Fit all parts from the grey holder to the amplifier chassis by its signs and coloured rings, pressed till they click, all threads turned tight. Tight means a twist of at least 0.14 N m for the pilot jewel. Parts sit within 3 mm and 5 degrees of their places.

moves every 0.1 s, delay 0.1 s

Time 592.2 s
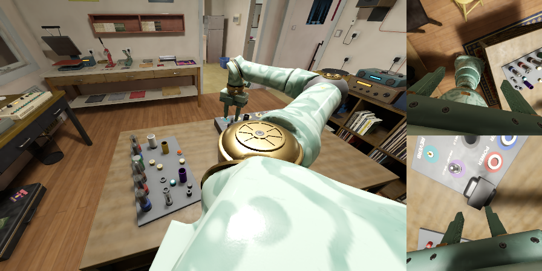C539 R532596396500600501582501443042e576541342 L413547255499600500531500595110e421495186 E428539

R463507463499496501500e502505497
R463507463499495501500e501506499
R463508463499495500500e498506503
R463509463498496500500e493506508
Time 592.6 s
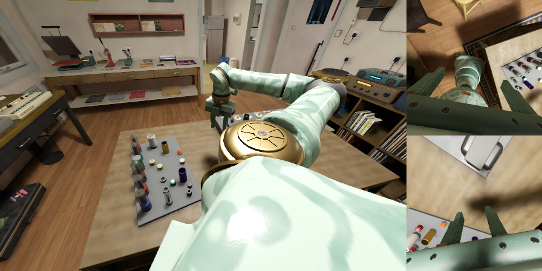C539 R514599377500600501586500449042e575544342 L413547255499600500531500595110e421495186 E428539

R463509463498496501500e488506511
R463510464499496501500e486506513
R463511464499496500500e481506517
R463512463499496500500e475504520
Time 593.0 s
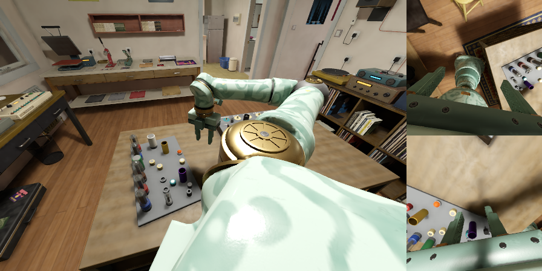C539 R500602363500600501588500453042e571546347 L413547255499600500531500595110e421495186 E428539

R464514464499496501500e471503521
R467517467499497501500e469502520
R471520470499498500500e467499519
R479522479499498500500e473500513
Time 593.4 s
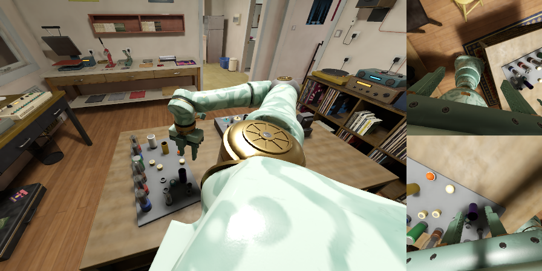C539 R484609346500600500591500458042e554547358 L413547255499600500531500595110e421495186 E428539

R487520489e483500507
R495514496e492501503
R498508500
R499504501
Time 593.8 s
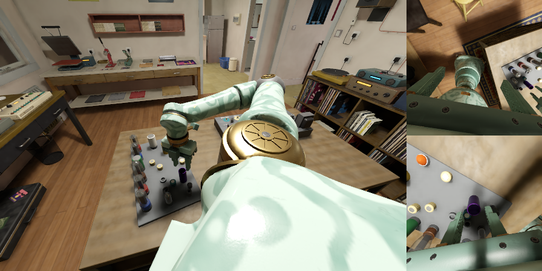C539 R481615343500600500591500459042e549547360 L413547255499600500531500595110e421495186 E428539

hold
hold
hold
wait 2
R499500501
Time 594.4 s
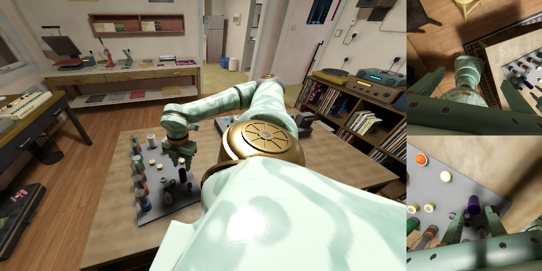C539 R481615343500600500591500459042e549547360 L413547255499600500531500595110e421495186 E428539

R499500500
hold
hold
hold
R498508501
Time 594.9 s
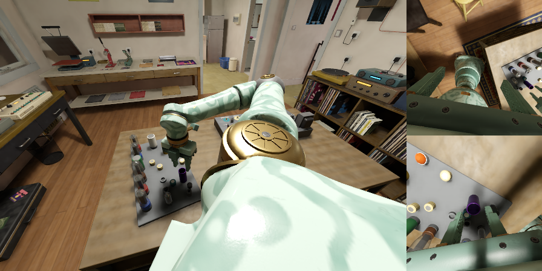C539 R480615342500600500591500459042e549547361 L413547255499600500531500595110e421495186 E428539

R497515501
R498520501
R499523501
R499521502
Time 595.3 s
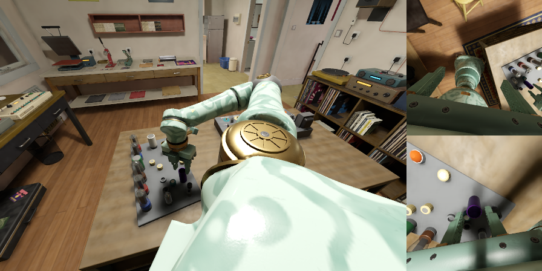C539 R480620342500600500591500459042e547547361 L413547255499600500531500595110e421495186 E428539

R499516502
R500510501
R499504501
hold
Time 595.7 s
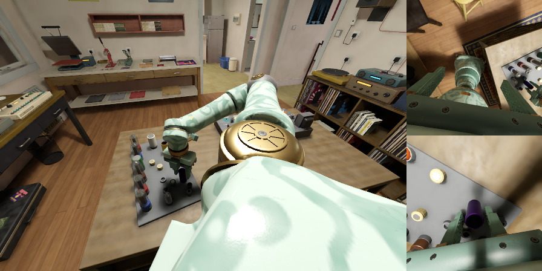C539 R480627342500600500591500459042e544547362 L413547255499600500531500595110e421495186 E428539

hold
R500501502500500500460
R500502502500500500460
R499502501500500500470
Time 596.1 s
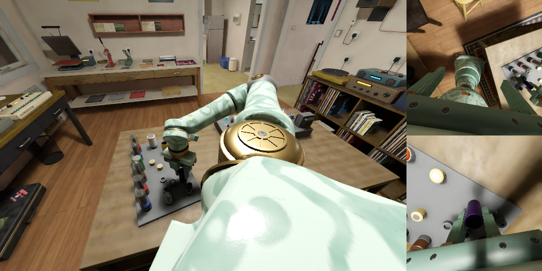C539 R480627342500600500591500459030e544547362 L413547255499600501531500595110e421495186 E428539

hold
hold
hold
R500491503
R503480506
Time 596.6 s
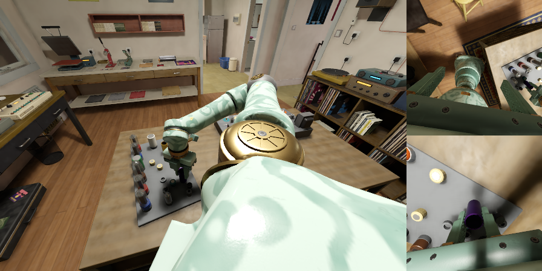C539 R480627342500600500591500459029e545547362 L413547255499600500531500595110e421495186 E428539

R509471514
R515466522
R521468530e534502483
R525473535
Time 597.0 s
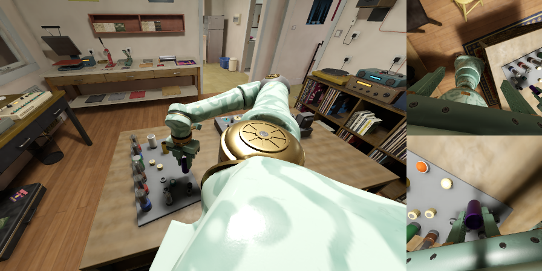C539 R485613349499600500591501459029e558547356 L413547255499600501531500595110e421495186 E428539

R528478538500499499500
R529481540
R529484542
R530486542500499500500e517495486
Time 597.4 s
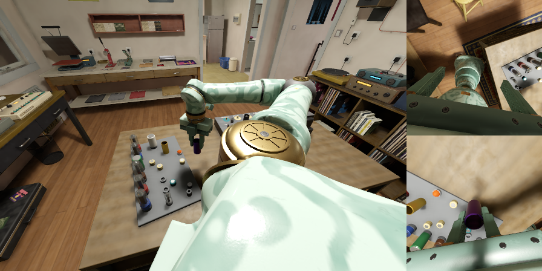C539 R498602365499600500592500460029e568544349 L413547255499600501531500595110e421495186 E428539

R531488542e515496487
R531489543e511493490
R530490543e506491494
R530490543501499499500e504491496
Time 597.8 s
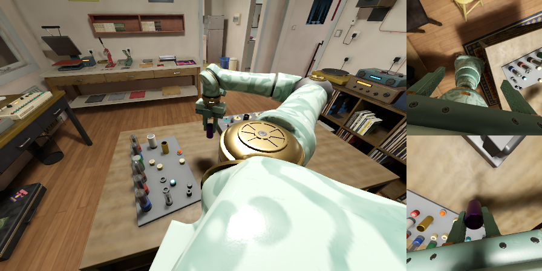C539 R512597383499600499592501461029e572542346 L413547255499600501531500595110e421495186 E428539

R531491543e502493498
R531493543
R531495544500499500500
R531496544
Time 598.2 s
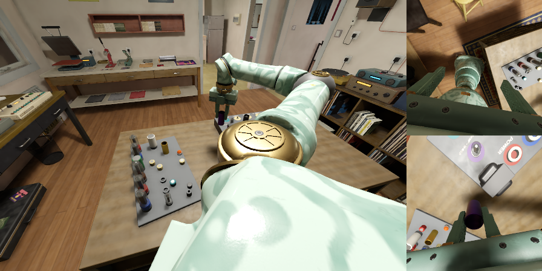C539 R526593401499600499592501462029e570539347 L413547255499600501531500595110e421495186 E428539

R529500543501499499500
R527505539e488501510
R520512529
R512516519
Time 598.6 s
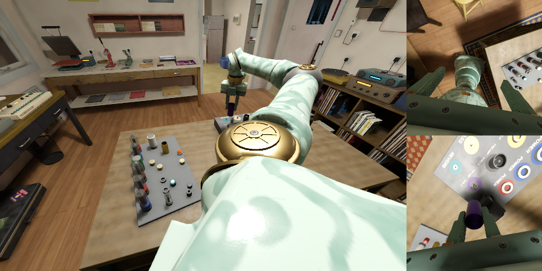C539 R537592415499600499593501463029e565539351 L413547255499600501531500595110e421495186 E428539

R505513510
R501508505
hold
hold
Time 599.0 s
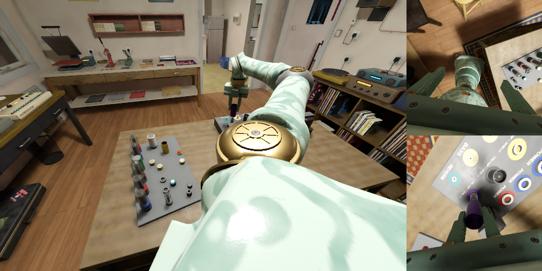C539 R541597420500600500593500463029e562540353 L413547255499600501531500595110e421495186 E428539

hold
hold
R499508502
R499516502
R499521502
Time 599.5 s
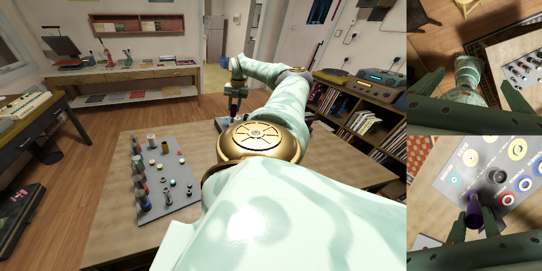C539 R541598420500600500593500463029e562541354 L413547255499600501531500595110e421495186 E428539

R500523502
R500522502
R500521502
R499517502
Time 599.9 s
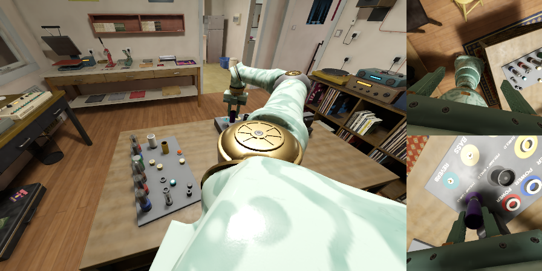C539 R541607420500600500593500463029e562543354 L413547255499600501531500595110e421495186 E428539

R499513502e506507496
R499510502e506506496
R500507502e505500497
R500506502
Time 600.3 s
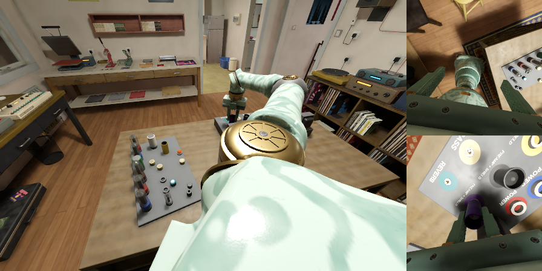C539 R540613420499600500593501463029e561546354 L413547255499600501531500595110e421495186 E428539

R500506503
hold
R499502502
hold
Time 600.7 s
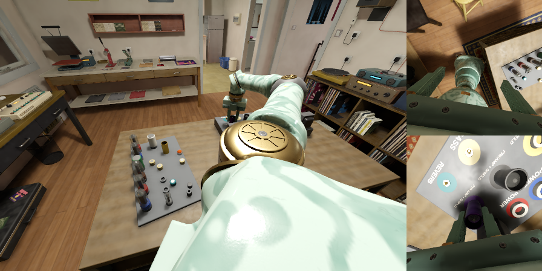C539 R541614420500600500593500463029e561546354 L413546255499600500531500595110e421495186 E428539

hold
hold
hold
R500502503
R500503503
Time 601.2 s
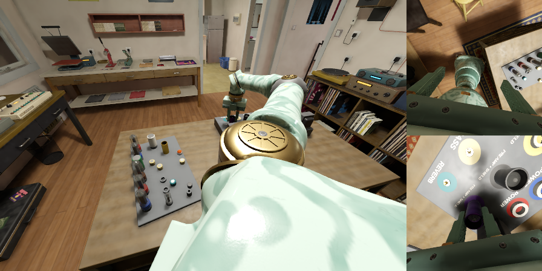C539 R541614420500600500593500463029e561546354 L413546255499600500531500595110e421495186 E428539

hold
hold
hold
R499505502
R499508502
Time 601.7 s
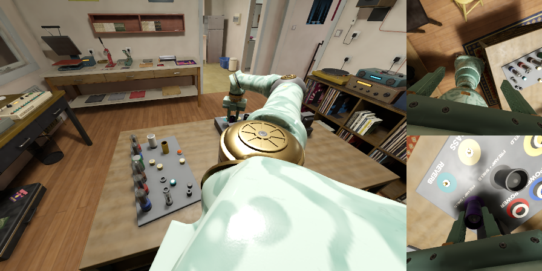C539 R541614420500600500593500463029e560546355 L413546255499600500531500595110e421495186 E428539

R500510503
R500513503
hold
hold
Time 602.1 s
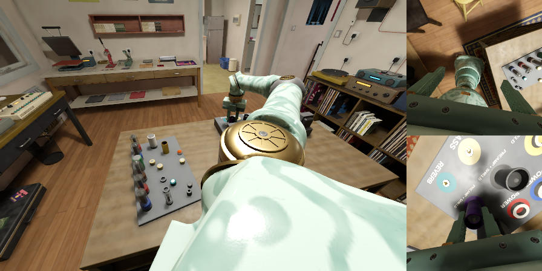C539 R541615421500600501593501463029e560546356 L413547255499600501531499595110e421495187 E428539

R500510503
R500506503
R500504503
R500502503
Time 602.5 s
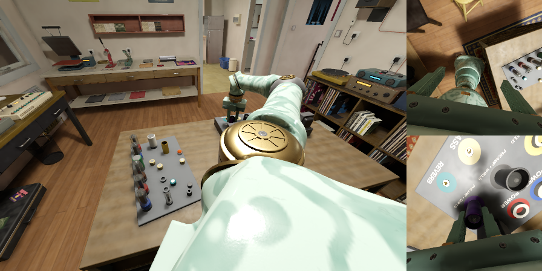C539 R541615420500600500593500463029e560546355 L413547255499600501531500595110e421495186 E428539

R500501503
hold
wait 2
R499500502
R499498502
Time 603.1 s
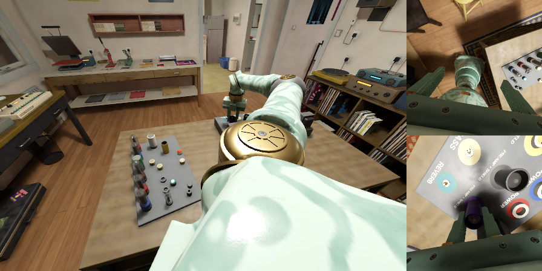C539 R541614420500600500593500463029e560545355 L413546255499600501531500595110e421495186 E428539

R500497503
R500497502
R499500502
R499504502
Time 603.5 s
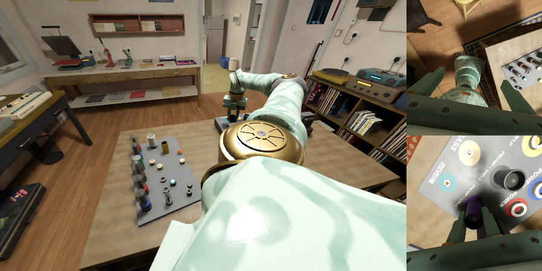C539 R541612420499600500593500463029e561545354 L413546255499600500531500595110e421495186 E428539

R499506502
R499506502
hold
R500503502
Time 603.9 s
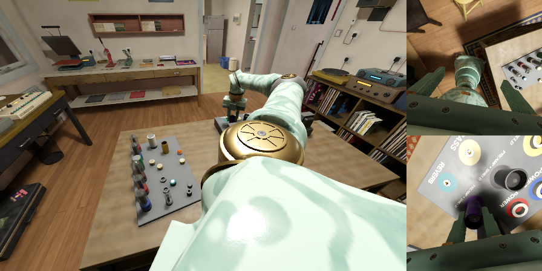C539 R541614420500600500593500463029e561545355 L413546255499600500531500595110e421495186 E428539

hold
hold
R499506503
R499511503
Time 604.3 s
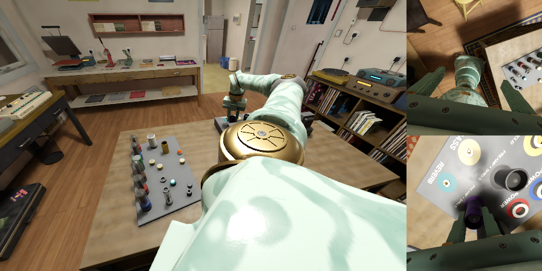C539 R541614420500600500593500463029e561545355 L413546255499600501531500595110e421495186 E428539

R499513502
R500517503
R500518503
hold
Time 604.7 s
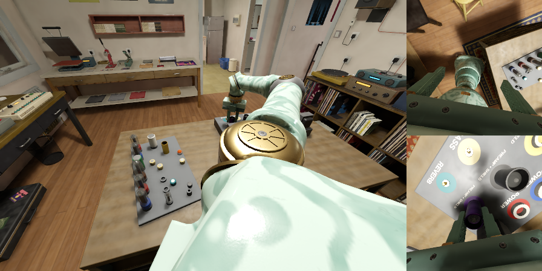C539 R541615421500600501593501463029e560546356 L413547255499600501531499595110e421495187 E428539

hold
hold
R499511503e507504496
R499506503
R499503503
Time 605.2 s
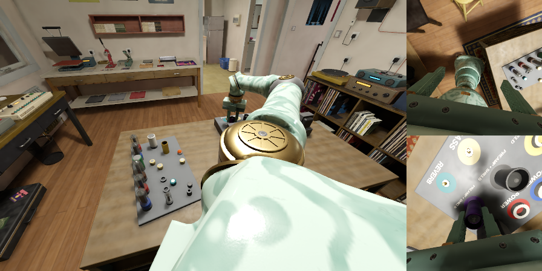C539 R541615420500600500593500463029e560547355 L413547255499600501531500595110e421495187 E428539

R499501503
hold
hold
R499501503500500500512
hold
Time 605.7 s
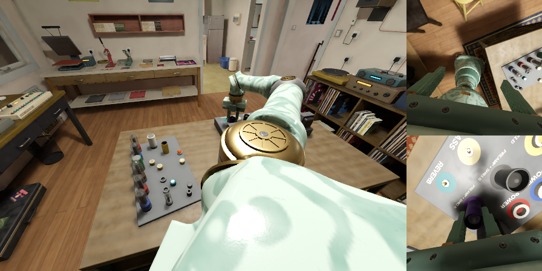C539 R541615420500600500593500463029e561546354 L413547255499600501531500595110e421495186 E428539

hold
hold
R500500502
R499491502
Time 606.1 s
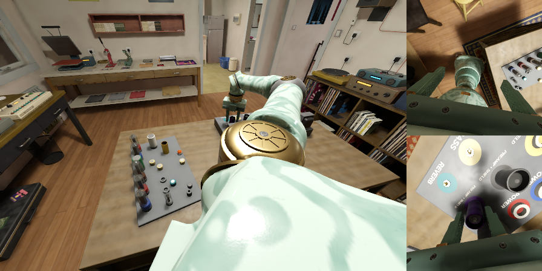C539 R541615420499600500593501463041e561546354 L413547255499600500531500595110e421495186 E428539

R499480501
R497467500
R494458498
R486461492
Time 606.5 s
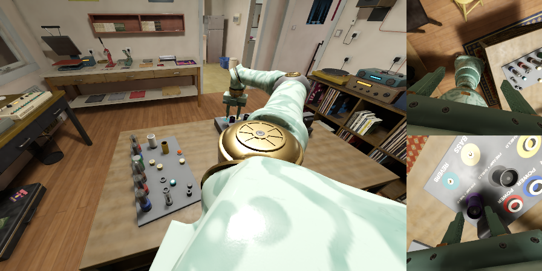C539 R540605420499600501593501463041e562543354 L413547255499600500531500595110e421495186 E428539

R477471486499500500500e511491491
R468485478e511498492
R461497472
R458501468
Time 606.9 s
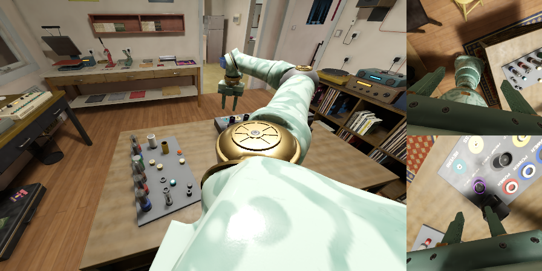C539 R529592411500600500593500463041e565539351 L413547255499600500531500595110e421495186 E428539

R458502466
R459502464e503504498
R460502463e499506501
R462502463
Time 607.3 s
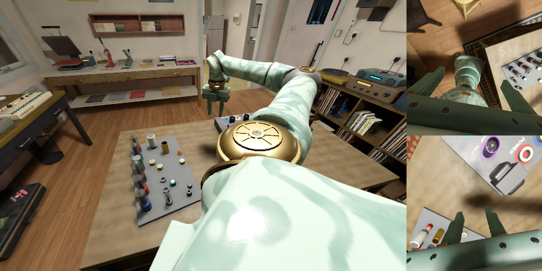C539 R511591396500600501593500463041e565541351 L413547255499600500531500595110e421495186 E428539

R462503462499500500506
R462502461
R464502460
R465502459e484505510
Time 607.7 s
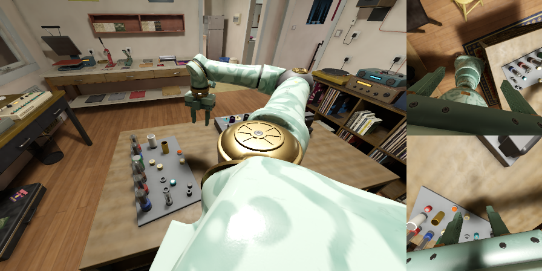C539 R494592378500600501593500463047e560541355 L413547255499600500531500595110e421495186 E428539

R465502459e480507512
R466503458
R467503457
R468503457499501501500
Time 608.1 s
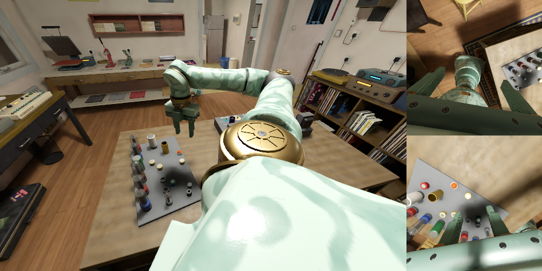C539 R480592359500600501593500463047e549543361 L413547255499600500531500595110e421495186 E428539

R468504456
R469505456499500500500
R470506456
R471507455
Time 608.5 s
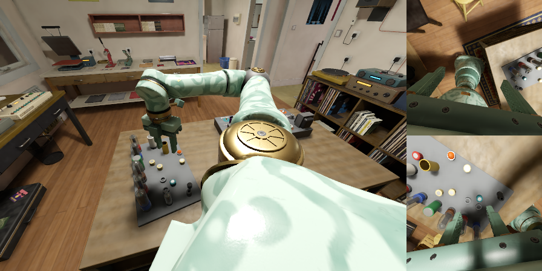C539 R468593342500600501593500462047e536544365 L413547255499600500531500595110e421495186 E428539

R472508455
R473512457e443503499
R476515461
R483518472
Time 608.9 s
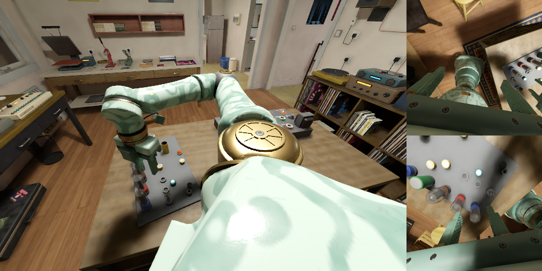C539 R454598320500600501593500462047e508546366 L413547255499600500531500595110e421495186 E428539

R490519484
R496514494
R498507499
R499503501
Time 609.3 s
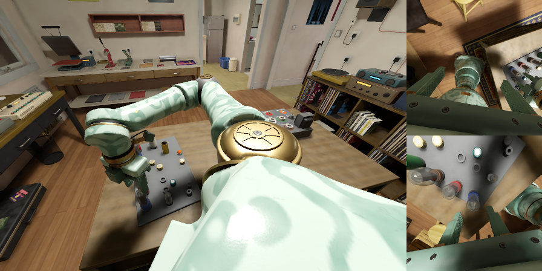C539 R451604314500600500593500462047e503549365 L413547255499600500531500595110e421495186 E428539

hold
hold
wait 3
R498501501
hold
